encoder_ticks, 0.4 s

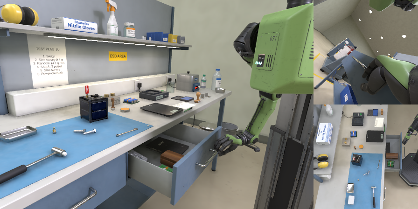R joints -53 20 65 76 1, 72 -272 49, 76 10 -64, 59 32 74, 15, tips 15 32 124, 21 62 125, 4 62 125, -12 63 121. Torso joints 759. Camera 559 543 532, -17 -95 -26, -99 17 4
1441,2280,2785,2918,2065,15,15,32,124,21,62,125,4,62,125,-12,63,121,759

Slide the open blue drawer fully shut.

1514,2357,2732,2933,2145,15,15,31,124,21,62,125,4,62,125,-12,63,121,759
